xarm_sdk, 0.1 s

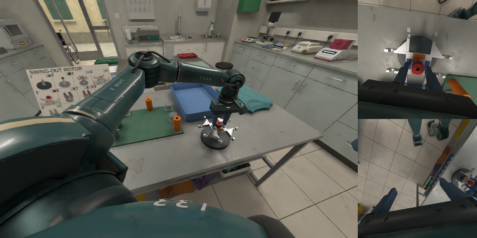R 370 -190 332, 0 0 -100, 0 100 0, 110. L 545 128 111, 0 1 -100, -70 72 1, 42. Base. Head 35 41. Camera 99 48 491, 62 43 -66, 57 -82 0
right.set_servo_cartesian([370.4, -190.3, 332.4, -180.0, 0.0, -180.0])
right.set_gripper_position(850)
left.set_servo_cartesian([544.5, 127.9, 110.9, 179.7, 0.4, -135.9])
left.set_gripper_position(322)
base.move(0.0, 0.0, 0.0)
head.move(35.0, 40.9)

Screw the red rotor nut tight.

right.set_servo_cartesian([370.4, -190.2, 332.2, -180.0, 0.0, -180.0])
left.set_servo_cartesian([544.3, 127.8, 110.8, 180.1, 0.6, -109.8])
head.move(34.9, 40.9)
